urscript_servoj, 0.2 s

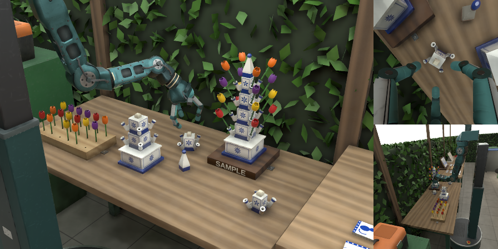R joints 19 10 83 -32 -52 -126, 497 -191 134, 20 -7 -98, -49 86 -16, 71, tips 0 -44 153, 38 22 152, -38 22 152. Torso joints 789. Base. Camera -643 -1071 836, 71 54 -45, 60 -80 -1
servoj([0.3308, 0.1709, 1.4415, -0.5532, -0.9155, -2.2011])
rq_move(133)
set_thumb([0.000, -0.044, 0.153])
set_index([0.038, 0.022, 0.152])
set_middle([-0.038, 0.022, 0.152])
set_torso([0.789])
set_base([0.000, 0.000, 0.0000])

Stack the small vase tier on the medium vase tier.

servoj([0.3507, 0.2376, 1.2753, -0.5433, -0.8333, -2.1968])
set_thumb([0.000, -0.043, 0.153])
